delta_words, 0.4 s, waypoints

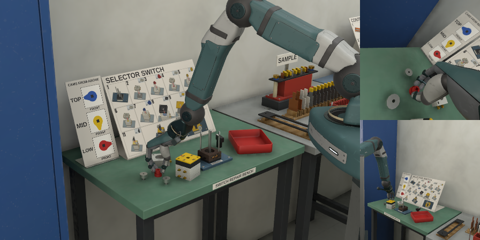R -67 730 1479, 0 100 0, -87 0 49, 14, tips 15 32 124, 24 61 125, 7 61 125. Base. Camera 757, 0 36 93, 100 0 0

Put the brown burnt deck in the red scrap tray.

R down 1 cw 1 open 16t500493500i500508500m500508500 B500500500
